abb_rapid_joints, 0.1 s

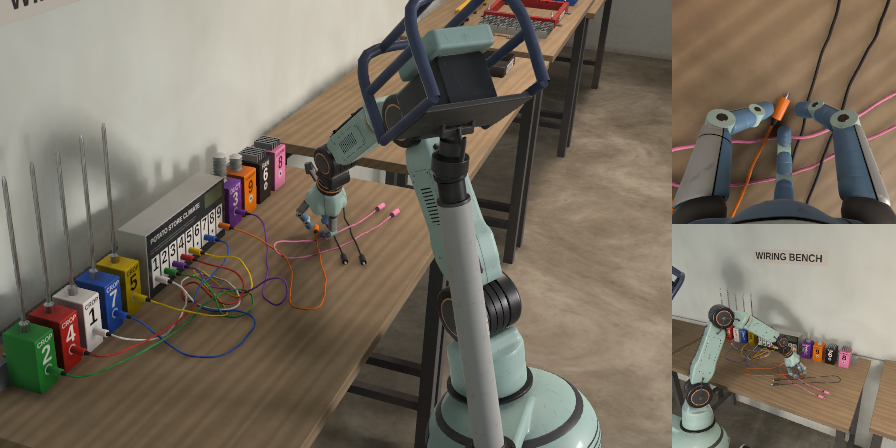R joints 35 10 109 -5 24 129, 433 -332 23, 28 -37 -88, -91 -41 -12, 29, tips 0 -23 147, 19 12 146, -19 11 146. Torso joints 80. Base. Camera -301 1491 1005, 32 -84 -45, -93 -37 3
MoveAbsJ [34.6,9.7,109.5,-4.9,23.9,129.3], vmax, fine, tool0;
g_MoveTo 28.8;
Set_thumb [0.0,-22.5,146.6];
Set_index [19.2,11.6,146.4];
Set_middle [-19.1,11.4,146.4];
Set_torso [80.4];
Set_base [0.0,0.0,0.0];

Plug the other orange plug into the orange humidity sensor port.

MoveAbsJ [34.4,10.5,109.8,-5.3,22.8,129.9], vmax, fine, tool0;
g_MoveTo 19.2;
Set_thumb [0.0,-17.7,146.6];
Set_index [15.2,8.6,146.4];
Set_middle [-15.6,8.6,146.6];
Set_base [0.2,0.0,0.0];
